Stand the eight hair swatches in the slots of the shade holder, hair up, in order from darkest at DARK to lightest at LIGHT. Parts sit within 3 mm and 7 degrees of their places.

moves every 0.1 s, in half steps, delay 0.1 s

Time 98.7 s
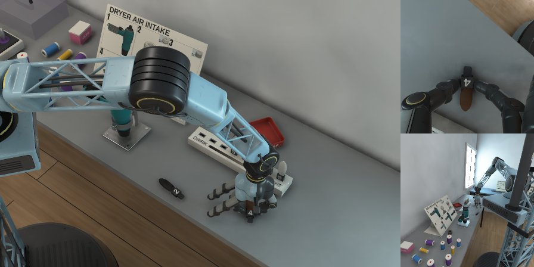C550 R539861479499600500400499505027t500473675i530623659m500524677r470623658e478698449

Rt500504499i500493506m500494499r500492506
Rt500504499i500492506m500495499r500492506
R500502500i500492506m500496499r500492506
Rt500504499i500492506m500496499r500492505
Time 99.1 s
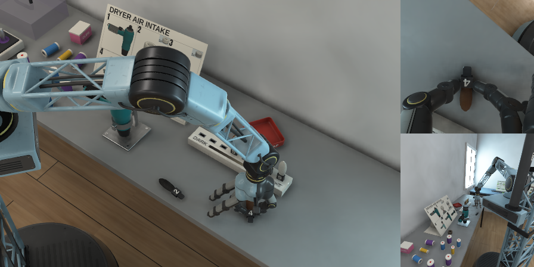C550 R538861479499600500400499505021t500476675i530618663m500520677r470616663e478698449

Ri500492505r500492505
Ri500492505r500492505
Rr500494504
Ri500494503r500494504
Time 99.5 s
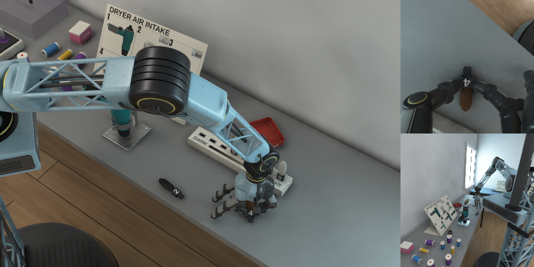C550 R539861479499600500400499505020t500476675i530608670m500520677r470608669e478698449

Ri500494503r500494503
R498498499
R498494499
R500488500
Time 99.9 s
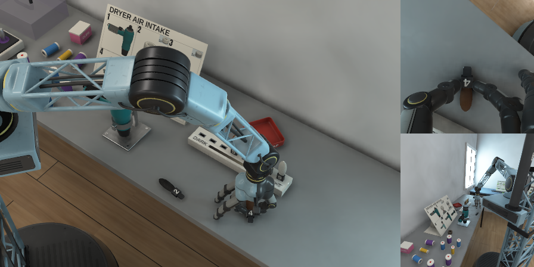C550 R538861479499600500400499505020t500476675i530601673m500520677r470600673e478698449

R499480502
R491478509500504500500
R480476518501508498500
R456474540507514497500
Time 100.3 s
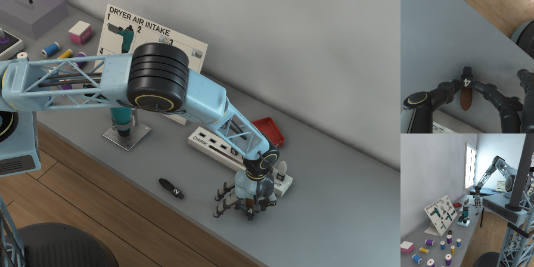C550 R538857479499600500400499506020t500476675i530601673m500520677r470600674e477695449

R435468559511520495500
R416466575516524492500
R412468585520526490500
R410474591524528490500
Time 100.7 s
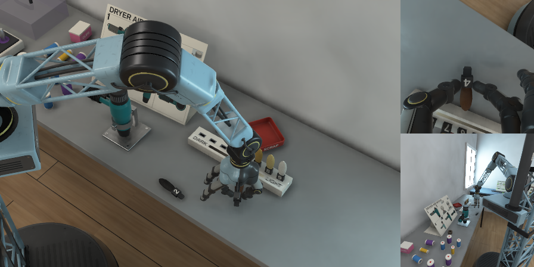C550 R526852490504600507402502519020t500476675i530601673m500520677r470600674e473683454

R411482594527528493500
R411492596529528494500
R415500594529528494500
R425512591529528494500e509508539
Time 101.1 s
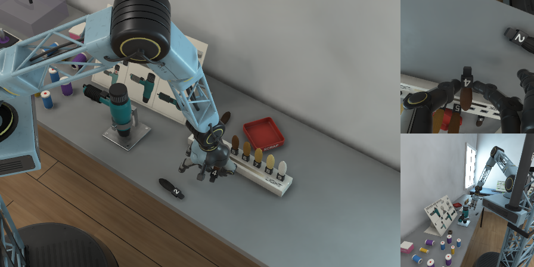C550 R508848509513597523408503539020t500477675i530601673m500520677r470600674e469673464

R435522581528526495500e519528526
R456528557520520500500
R474526536513512502500
R490516517507506500500
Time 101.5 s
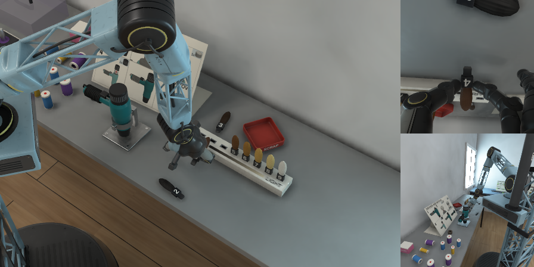C550 R495851525521591536417498555020t500477675i530601673m500520677r470600674e472676472

R497506505504502501500
R500500500
hold
hold
